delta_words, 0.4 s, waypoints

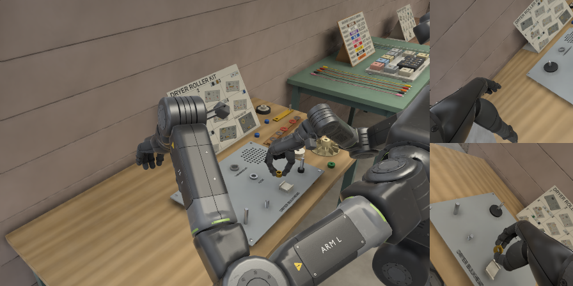R 199 656 892, 1 100 0, -94 1 33, 14, tips 14 31 124, 24 59 125, 6 61 126, -10 43 56, -22 42 51. L -107 470 630, 0 100 0, 58 0 -81, 96, tips 15 12 123, 21 -106 124, 4 -106 125, -13 -107 122, -28 -104 102. Base. Camera 774, 0 52 85, 100 1 0

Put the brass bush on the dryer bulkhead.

R left 38 down 29 near 59 ccw 2 close 13t501515496i499495498m500490496r500500500l501499501 L right 1 away 1 tipaway 0 B500500500
